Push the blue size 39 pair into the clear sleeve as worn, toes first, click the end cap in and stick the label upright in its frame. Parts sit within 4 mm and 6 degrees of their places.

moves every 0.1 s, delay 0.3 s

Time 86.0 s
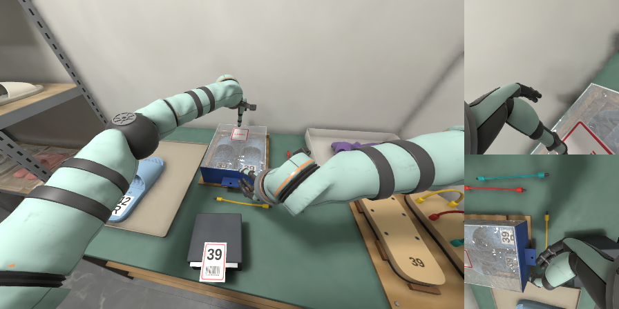C542 R505582318447523581510597479018t512524605i517555605m503555606e593532279 L508581400506598520474521406080t513511603i518411604m503410605e451543312 E511530

B470526501
B463533501
B458538501
B455539501
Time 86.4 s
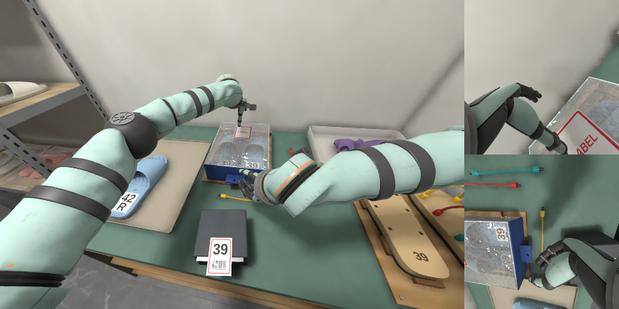C543 R504582317447523581509597478018t512524605i517555605m503555606e593532279 L508582400505598520474521406080t513511603i518411604m503410605e450542312 E511530

B456538501
B459536502
B465531502
B473524501
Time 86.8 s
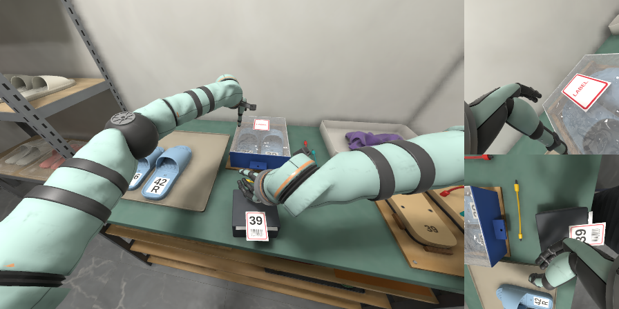C542 R505582318447523581510597479018t512524605i517555605m503555606e597532282 L508581400506598521474521406080t513511603i518411604m503410605e454543315 E511530

B483515500
hold
hold
hold
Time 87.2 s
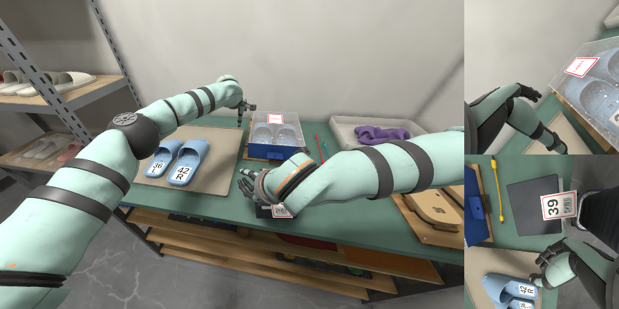C542 R506582319447523582510597479018t512524605i517555605m503555606e596533281 L509581401506598521474522406080t513511603i518411604m503410605e454543314 E511530

hold
hold
hold
hold
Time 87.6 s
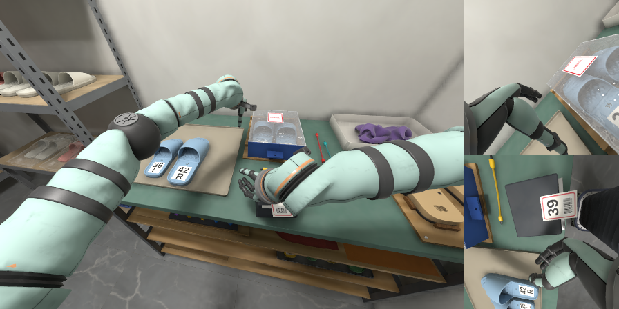C542 R505582318447523581510597478018t512524605i517555605m503555606e593533279 L508582400505598520474521406080t513511603i518411604m503410605e451543312 E511530

hold
hold
hold
R506493497498507503500
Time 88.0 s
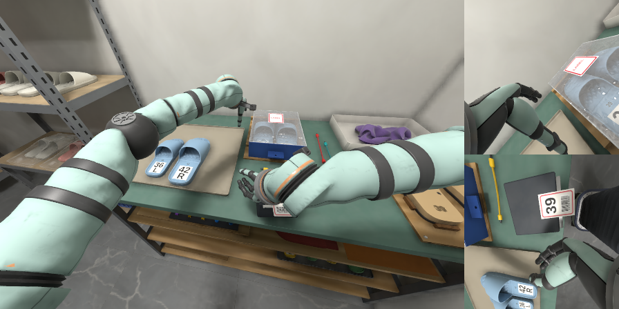C542 R505582318447523581510597479018t512524605i517555605m503555606e594533280 L508581400506598521474521406080t513511603i518411604m503410605e451543313 E511530

R512487495497515505500
R516484493496519507500 L500498495501501501500
R518482494495521509500 L500498491501503502500t500497501i500507501m500503500
R519481494495523510500 L502496484502506504500t500492501i500513501m500509500
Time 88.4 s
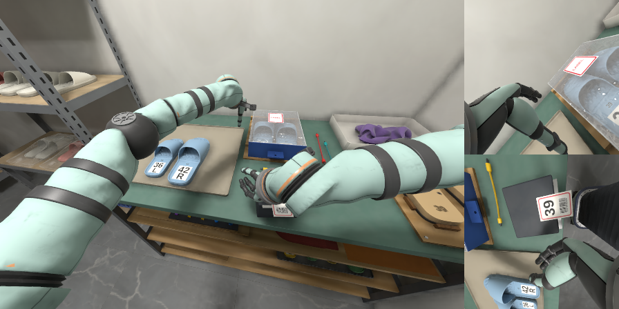C542 R507580318452523585505597476018t512524605i517555605m503555606e594532279 L508581400506598520474521406080t513511603i518411604m503410605e451543312 E511530

R520480494495525510500 L504495477503509507500t500488501i500515501m500513500
R521480493495525511500 L504493468504514510500t500488500i500513500m500512500
R521481493495525512500 L505493460505517513500t500489500i500513500m500512500
R521482494496525513500 L506493455507520515500t500488500i500512500m500512500
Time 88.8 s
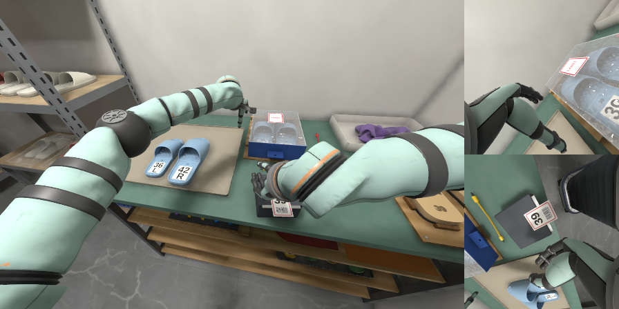C542 R516573316479525595483594471018t512524605i517555605m503555606e596525275 L509581396502597523467522408074t513505604i518421605m503416605e447542312 E511530

R521482494496525513500 L508493452507522516500t500487500i500511500m500512500e483486496
R522483494496525513500 L508494451506522517500t500489500i500505500m500512500e488483495
R522483495497525514500 L507494452507522517500t500491500i500504500m500505500
R522484495498524514500 L507495453507522517500t500497500m500505500
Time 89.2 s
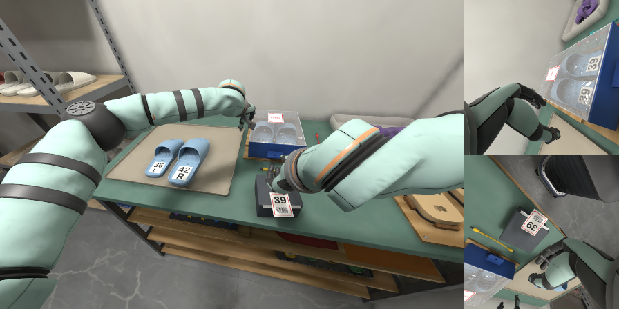C542 R527565313511531595455586477018t512524605i517555605m503555606e600517269 L511578379490594534439521424043t513491605i518437605m503432605e437537312 E511530

R522485494498524515500 L507496453506522518500t500497500
R522485494498524515500 L507496453506522518500t500494498i500504499
R523486494498524515500 L508497453507523517500t500498500i500499500
R523487494499523515500 L507498453507523517500i500499500
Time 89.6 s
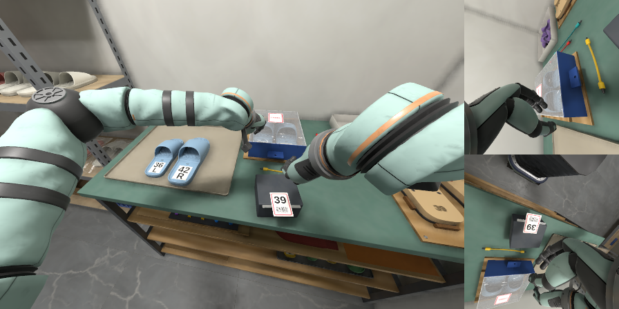C542 R538559311537540584432573495018t512524605i517555605m503555606e605512261 L514576359481585549414509450027t513481605i518442605m503441605e431530309 E511530

R523487494499523516500 L507499453507522517500
R524488493499523517500 L507499452507522517500
R524489493499523517500 L507500452506522517500e516483495
R524490493499522516500 L507501453506522518500
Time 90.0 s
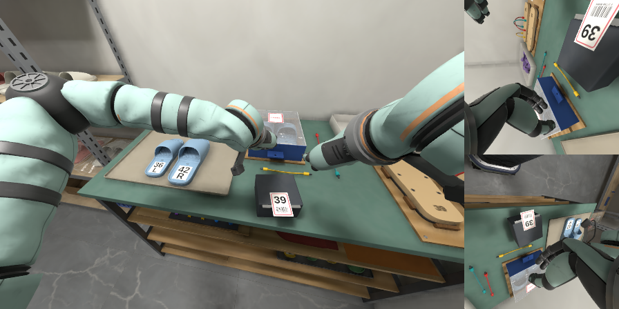C542 R549554308553553566419555520018t512524605i517555605m503555606e611510252 L517575339480573565402489482024t513479604i518443605m503442605e431524308 E511530

R524490493500522516500 L507502454507523517500
R524492492500522517500 L506504456507523517500
R524492492500522518500 L505505459507522517500
R524493491500521518500 L505507462507522517500
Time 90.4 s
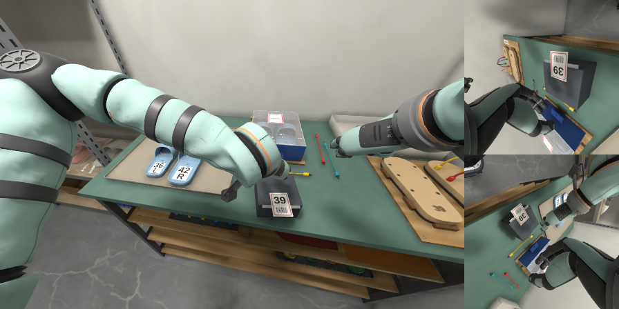C542 R560550305556569546419534548018t512524605i517555605m503555606e617511242 L521576319487561578408464512024t513479605i518443605m503442605e437517306 E511530

R523494490500521518500 L505509465507522517500
R522495490500521519500 L504511471507522516500
R522496490501521519500 L502513476507522516500
R522497489501520519500 L501515482507522516500
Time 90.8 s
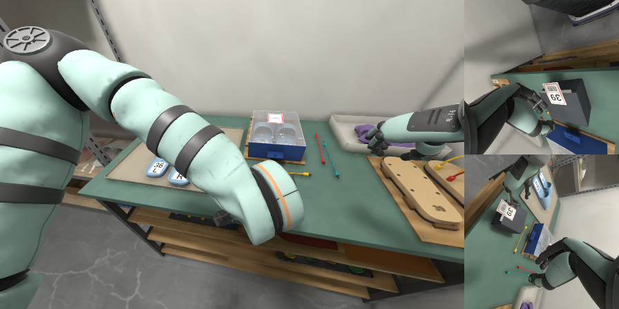C542 R571548301547583529433512573018t512524605i517555605m503555606e623515230 L524579302501549587429439535024t513479605i518443605m503442605e448512304 E511530

R521497488500520519500 L501517486507521516500
R520498488500519519500 L500518491507521516500
R519498488501518518500 L500518495507520515500
R516499489501515515500 L500516497506517513500
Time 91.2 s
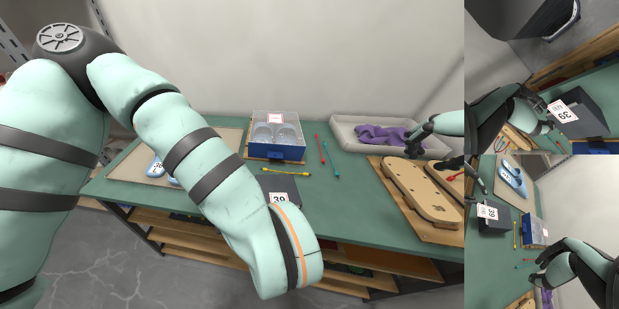C542 R580548296527595517459495591018t512524605i517555605m503555606e627520217 L526585293520542589461420546024t513479605i518443605m503442605e458512302 E511530

R512499491500512512500 L499512498504514510500
R508499494500508509500 L498509499503510507500
R504498496500505505500 L498506500502506504500
R501498498500503502500 L499502500501503502500
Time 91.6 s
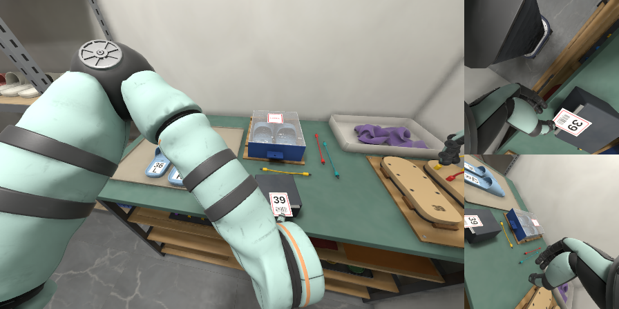C542 R588548291505599514485487598018t512524605i517555605m503555606e628526204 L527593291536539585493411544024t513479605i518443605m503442605e464516303 E511530

hold
R499499499
hold
hold
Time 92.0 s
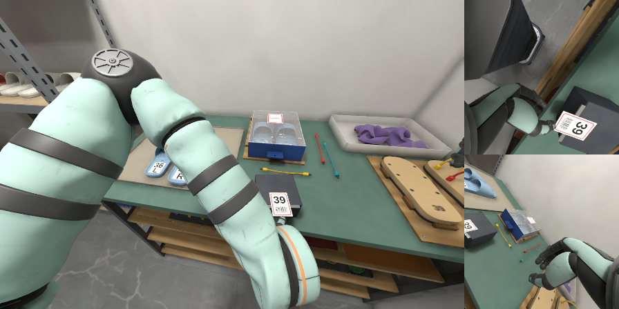C542 R590548290499599514493486599018t512524605i517555605m503555606e628528200 L527596291541539582502409542024t513479605i518443605m503442605e465518303 E511530

hold
R498498499 L498498500
R497498499 L498499501
hold
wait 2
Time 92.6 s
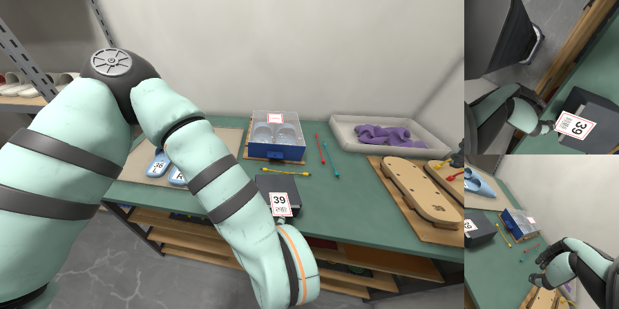C542 R590548290499599514493486599018t512524605i517555605m503555606e628528200 L527596291541539582502409542024t513479605i518443605m503442605e465517303 E511530

L500498504
L501499508
L501499511
L502499513
L502499513
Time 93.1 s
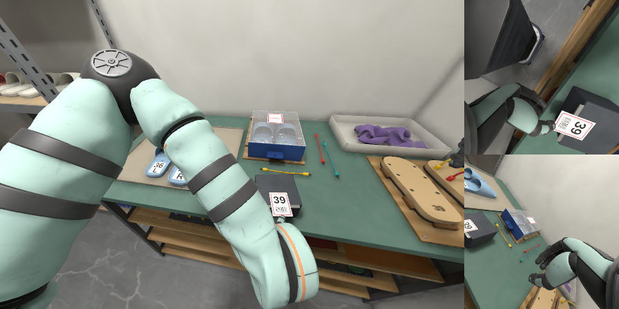C542 R589548290499599514493486599018t512524605i517555605m503555606e628528200 L527596292541539582502409542024t513479605i518443605m503442605e464518304 E511530

L501499512
L501499508
L500499505
hold
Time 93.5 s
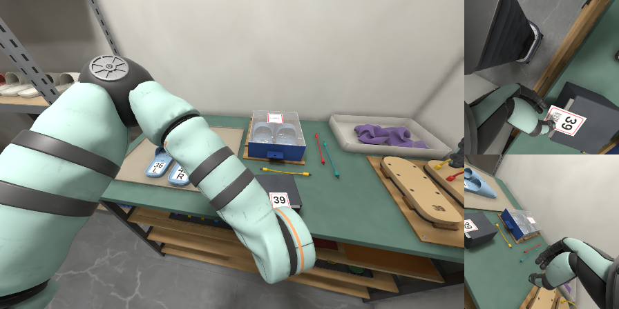C542 R589548290499599514493486599018t512524605i517555605m503555606e628528200 L528596298541539582502409543024t513479605i518443605m503442605e462519305 E511530

hold
hold
Lt500495500i500504500m500505500
hold
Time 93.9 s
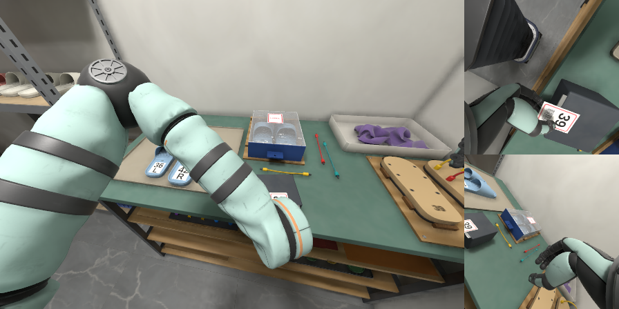C542 R589548290499599514493486599018t512524605i517555605m503555606e628528200 L529596301541539582502409542024t513479605i518443605m503442605e460520306 E511530

Lt500495500i500504500m500505500
Lt500495500i500504500m500505500
Lt500495500i500504500m500505500
Lt500495500i500504500m500505500
Lt500495500i500505500m500505500
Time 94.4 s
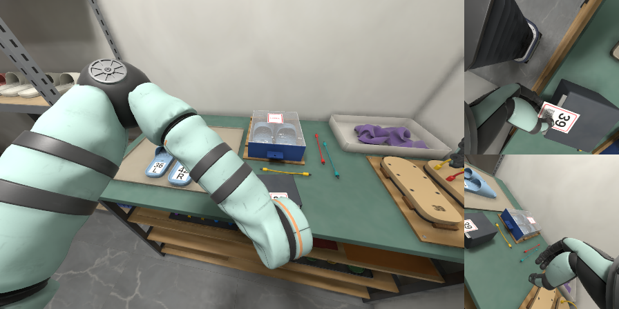C542 R589548290499599514493486599018t512524605i517555605m503555606e628528200 L529596301541539582502409542014t513474605i518447605m503448605e460520306 E511530

Lt500495500i500505500m500505500
Lt500495500i500505500m500505500
Lt500496500i500505500
Lt500496498i500501499m500501499
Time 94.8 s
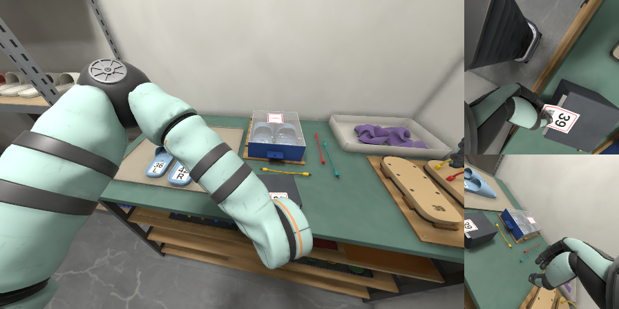C542 R589548290499599514493486599018t512524605i517555605m503555606e628528200 L529596301541539582502409542002t513468605i518452605m503454605e460520306 E511530

L500499500t500494497i500501498m500501498
hold
Lt500494498i499503499m500504499
Lt500494499
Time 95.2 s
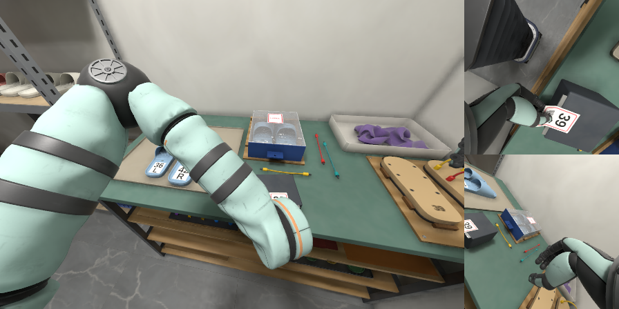C542 R590548290499599514493486599018t512524605i517555605m503555606e628528200 L529596301541539582502409542000t513466605i518456605m503456606e460520306 E511530

Rt504501500i500504501m501501500
Rt523512497i501518501m500510503
Rt539527487i503545492m500538502
Rt538541474i504554481m500560489
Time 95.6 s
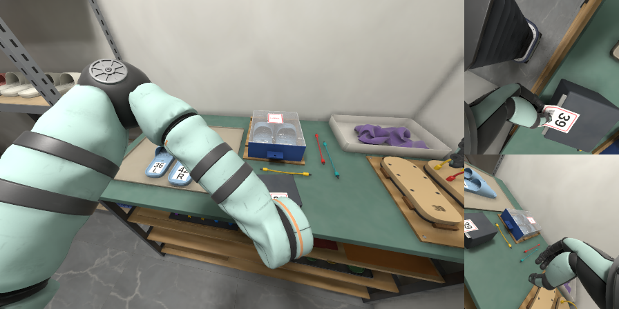C542 R590548290499599514493486599019t513524605i517555605m503555606e628528200 L529596301541539582502409542000t513466605i517456605m503456606e460520306 E511530

Rt517548464i504541479m501556480
Rt497540468i502520485
Rt488524481i501507493
Rt494507495i500501499m500502498
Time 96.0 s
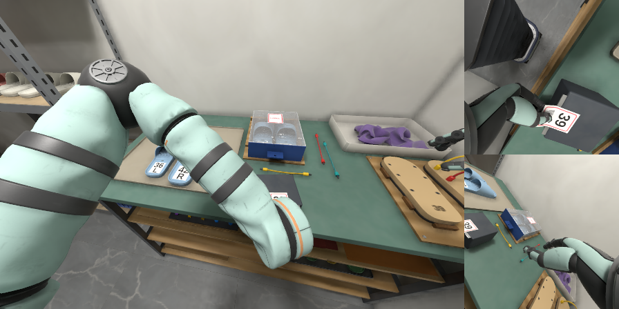C542 R590548290499599514493486599037t557555588i521606595m503604604e628528200 L529596301541539582502409542000t513466605i517456605m503456606e461520306 E511530

Rt496498505i501494505m500483511
Rt493491511i502488510m500436513
Rt487486514i502479514m500413481
Rt481486511m501434452
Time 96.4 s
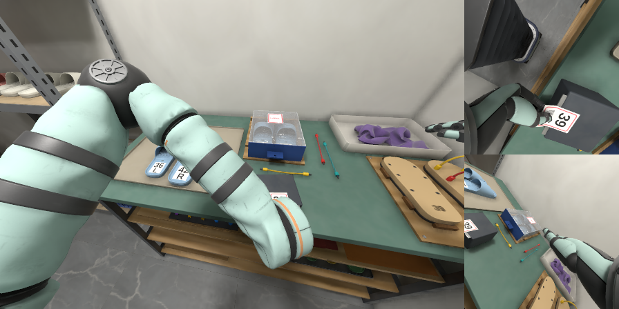C542 R590548290499599514493486599022t550585563i522617586m504624591e628528200 L529596301541539582502409542000t513466605i517456605m503456606e461520306 E511530

Rt485489505m500473453
Rt490496500i500494503
Rt497497500m500500493
Rt500497502i500498501 Li500502500m501504498
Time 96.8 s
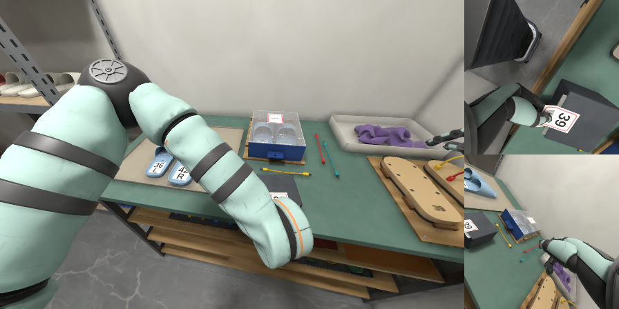C542 R590548290499599514493486599000t533571579i524596600m504534567e628528200 L529596301541539582502409542000t513466605i517456605m503456606e461520306 E511530

Rt500497501m500500499 L499496500
L499493501
L499490502
L499486503
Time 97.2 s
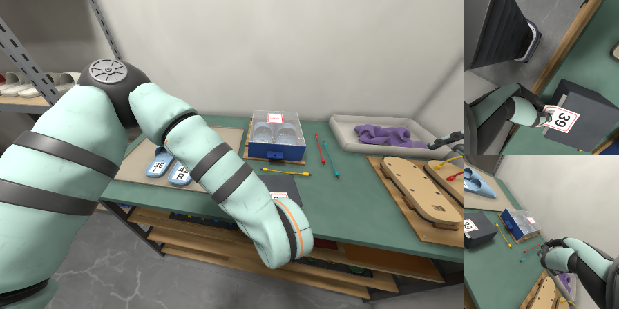C542 R590548290499599514493486599000t528567579i524592602m504533554e628528200 L529596301541539582502409542000t513466605i517456605m503456606e461520306 E511530

L499483504
L499478505
L500476506
L500475506
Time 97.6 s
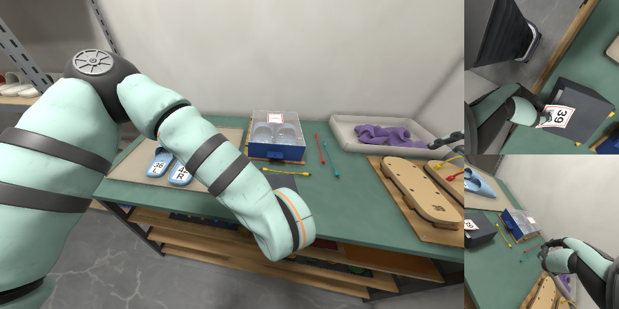C542 R590548290499599514493486599000t527566579i524592602m504533554e628528200 L529591302541539582502410543000t513466605i517456606m504457605e458518305 E511530

L499479505
L499484503
L499491501
L499496500
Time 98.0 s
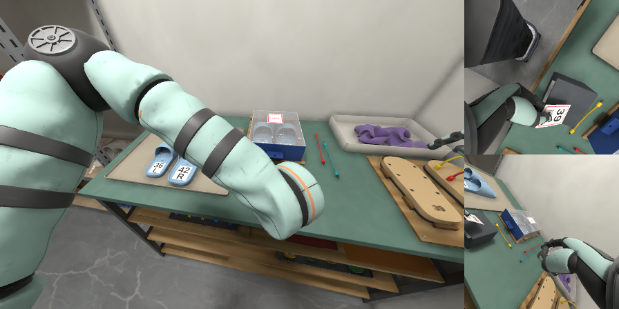C542 R589548290499599514493486599000t527566579i524592602m504533554e628528200 L529582305541539582502409542000t513466605i517456606m504457605e454512303 E511530

L499498500
hold
hold
B503500500
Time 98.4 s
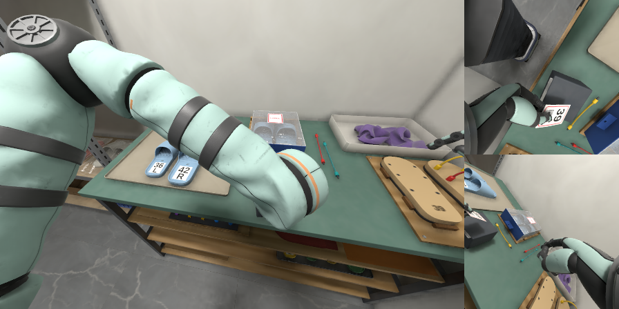C542 R590548290499599514493486599000t527566579i524592602m504533554e628528200 L529579306541539582502410543000t513466605i517456606m504457605e452510302 E511530

B513500500
B527500500
B540500500
B549500500
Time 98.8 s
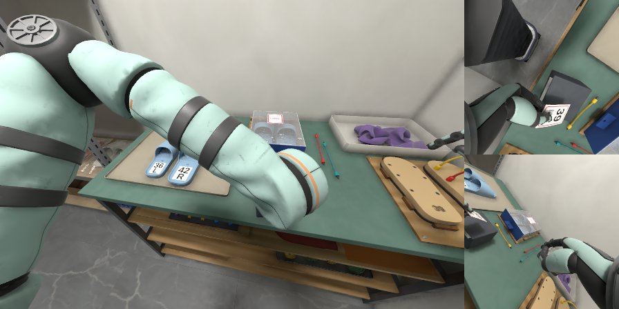C542 R590548290499599514493486599000t527566579i524592602m504533554e628528201 L529578306541539582502409542000t513466605i517456606m504457605e452510303 E511530

Lt499493498i500503499m500502499 B553500499
B552500499
B547500500
B537500500
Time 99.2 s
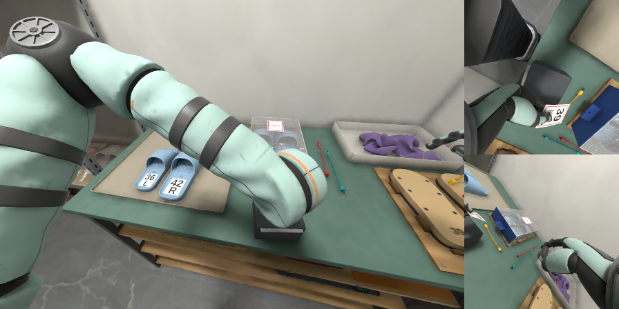C542 R590548291499599514493486599000t527566579i524592602m504533554e628528198 L529579306541539582502410543000t513466605i517456606m504457605e452511300 E511530

B525500500
B511500500
hold
hold
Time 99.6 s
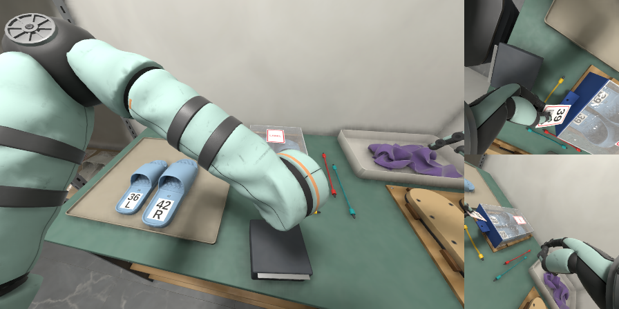C542 R589548289499599513493486599000t527566579i524592602m504533554e628528197 L529579305541540582502410543000t513465605i517455606m504457605e452510299 E511530

hold
hold
hold
hold
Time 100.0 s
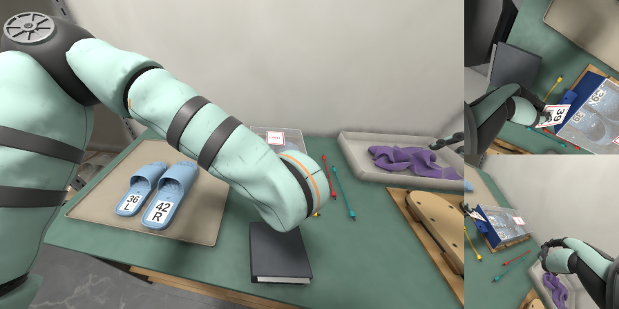C542 R589548290499599514493486599000t527566579i524592602m504533554e628529200 L529578306541539582502409542000t513465605i517455606m504457605e453510303 E511530

hold
hold
hold
R499497499e500503503 L499498500e499503501
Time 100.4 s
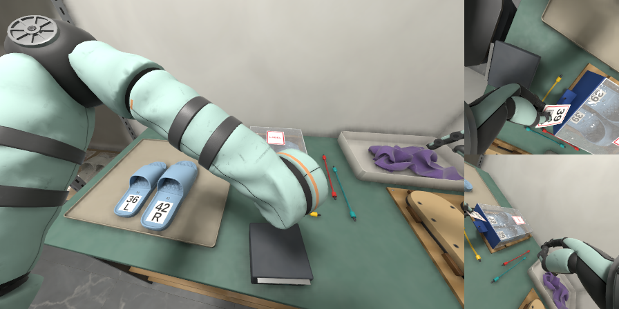C542 R590548290499599514493486599000t527566579i524592602m504533554e628528200 L529579306541540582502410543000t513465605i517455606m504457605e452510302 E511530

Re501508506 L499498500e498504501
Re501513508 Le498506501
Re501516509 L499497499e497507501
Re502520511 Le497509501
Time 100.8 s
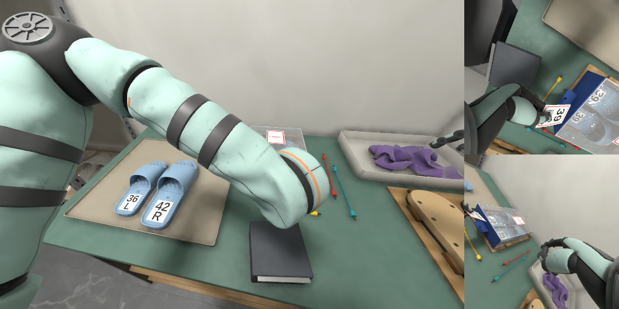C542 R590547290499599514493486599000t527566579i524592602m504533554e628527200 L529577305541539582502409542000t513465605i517455606m504457605e452509302 E511530

Re502520513 Le496510501
Re502520515 Le497511501
Re502520516 Le497512501
Re501519516 Le497513501
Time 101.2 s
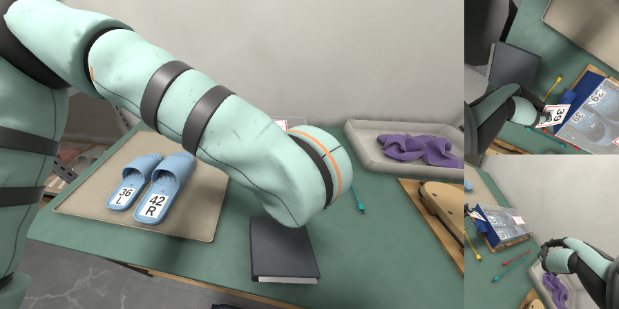C545 R588538285499599514493486599000t527566579i524592602m504533554e628526198 L528568300541540582502410543000t513465605i517455606m504457605e450503297 E511530

R498498499e501517515 L499498499e498512502
R498499499e501514514 L499499499e498510502
R499499499e501509510 L499499499e499508502
Re501505506
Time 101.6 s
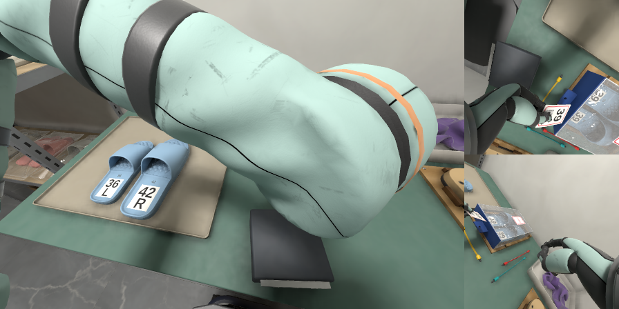C548 R587525278499599514493486599000t527566579i524592602m504533554e627522198 L526556293541540582502410543000t513465605i517455606m504457605e447496290 E511530

hold
hold
R498499499
hold
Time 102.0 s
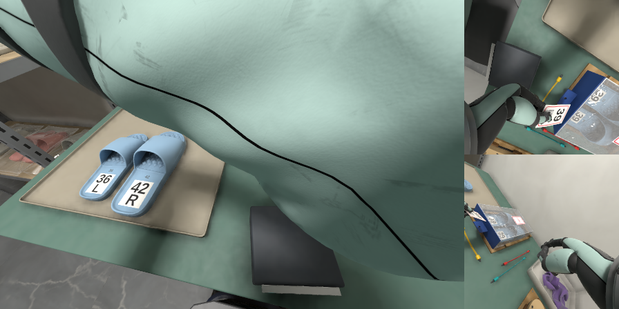C549 R586520275499599514493486599000t527566579i524592602m504533554e627522199 L526551290541539583501409542000t513465605i517455606m504457605e445494287 E511530

hold
R495501514500496500500 L501498514
R491503528500492500500 L503497528499501500500
R489505538500490500500 L504497537499502500500
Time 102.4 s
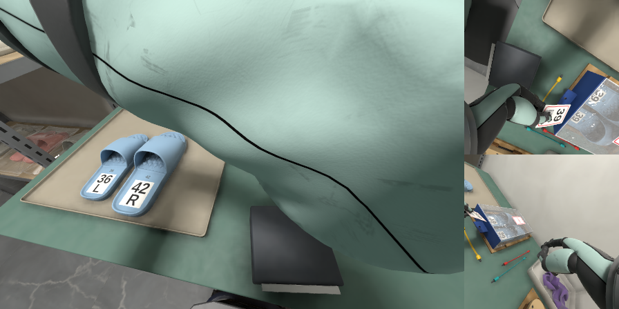C549 R586521275499599514493486599000t527566579i524592602m504533554e627522199 L526551290541539583501409542000t513465605i517455606m504457605e445494287 E511530

R488506543501489500500 L504495541499502500500
R487507546502488500500 L505493544499503500500
R487508548502487500500 L506493546
R487510549501487501500 L506494547500503499500
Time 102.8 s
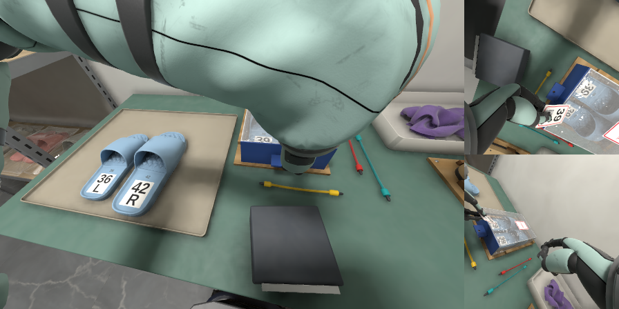C549 R583523288497599513481487597000t527566579i524592602m504533554e627519206 L528550303542541581503410544000t513465605i517455606m504457605e443499291 E511530

R486513549501487501500 L505495548500503499500
R486516548502487500500 L505497548501503500500
R486517548502488500500 L505499547501503500500e511517508
R486519547502488501500 L505502546501503499500
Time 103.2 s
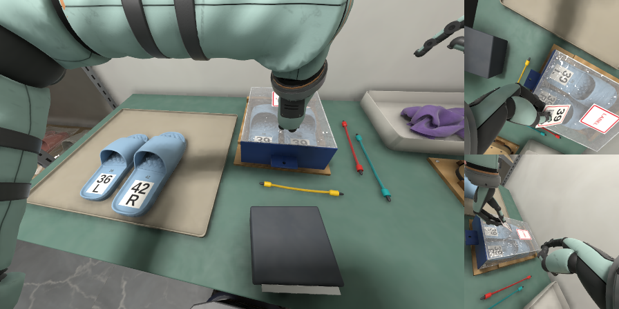C549 R578527310494599513462486592000t527566579i524592602m504533554e624516223 L531548324545542578505411545000t513465605i517455606m504457605e442507297 E511530

R487521546502488501500 L505505543501503499500
R487523545502488500500 L504506536
R487524545502488500500 L503505529501502499500
R488523543501489500500 L502504519
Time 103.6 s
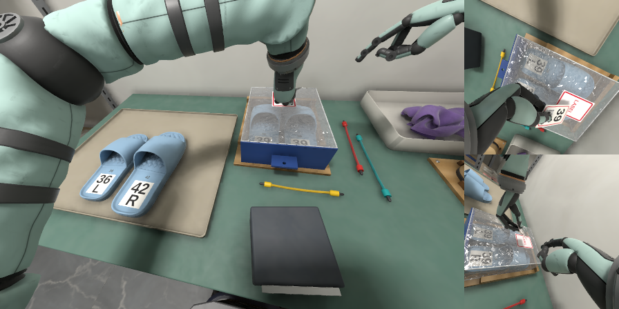C549 R572536331491599512445485582000t527566579i524592602m504533554e619518241 L534549346549542576507411545000t513465605i517455606m504457605e447515300 E511530

R488523540501490500500 L500502511501501500500
R489520533502491500500 L499500504
R491516526502493500500 L499499500
R494511518501495500500
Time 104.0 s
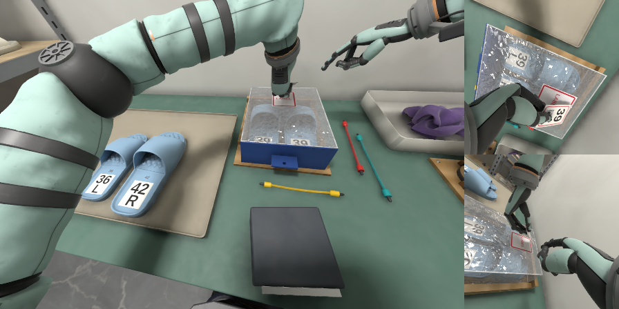C549 R567547350488599511432484571000t527565579i524592602m504533554e608525260 L535552357551542575508411545000t513465605i517455606m504457605e452521302 E511530

R496507511501497500500
R498503504
hold
hold
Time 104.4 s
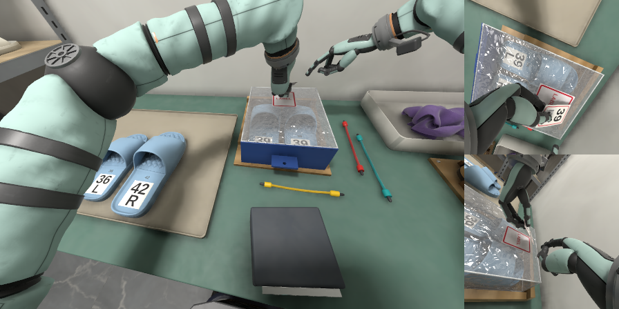C549 R564554361486599510425483564000t527565579i524592602m504533554e595531272 L535552358551542575508411544000t513465605i517455606m504457605e453522302 E511530

hold
hold
hold
hold
R499499497
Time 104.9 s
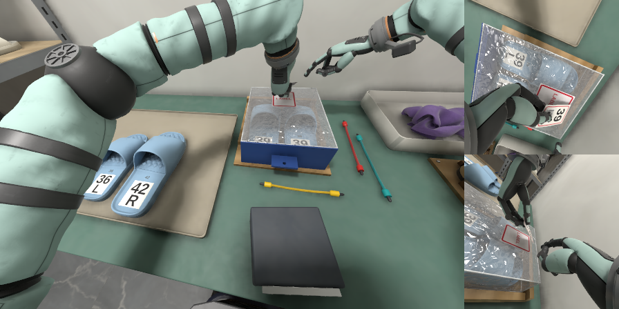C549 R564554362486598511425482564000t527565579i524592602m504533554e593532274 L535552358551542575508411544000t513465605i517455606m504457605e453522302 E511530

hold
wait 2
R489501499 L499503500502502503500
R478503500 L499509501504503506500
R473505500 L499511501503503506500
